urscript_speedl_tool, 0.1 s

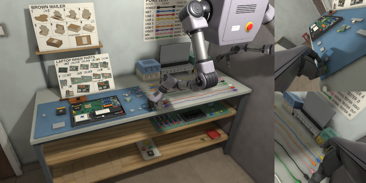R 725 642 1519, 0 100 0, -58 0 81, 96, tips 15 -12 123, 26 105 124, 5 106 125, -16 106 122, -40 102 103. L 111 791 1102, 0 100 1, 92 0 40, 0, tips 14 -36 125, 22 -59 125, 5 -43 72, -11 -40 63, -27 -37 57. Base. Camera 814, 0 52 86, 100 0 0

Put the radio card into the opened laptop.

speedl(in_tool([0.000, 0.000, 0.000, 0.00, 0.00, 0.00]), a=5) # right
rq_move(0) # right
set_thumb([0.000, 0.000, 0.000]) # right
set_index([0.000, 0.000, 0.000]) # right
set_middle([0.000, 0.000, 0.000]) # right
set_ring([0.000, 0.000, 0.000]) # right
set_little([0.000, 0.000, 0.000]) # right
speedl(in_tool([0.004, -0.001, -0.061, 0.00, 0.00, 0.00]), a=5) # left
rq_move(255) # left
set_thumb([0.000, 0.000, 0.000]) # left
set_index([0.000, 0.000, 0.000]) # left
set_middle([0.000, 0.000, -0.010]) # left
set_ring([0.000, 0.000, 0.000]) # left
set_little([-0.001, 0.000, -0.016]) # left
set_base([0.000, 0.000, 0.00])
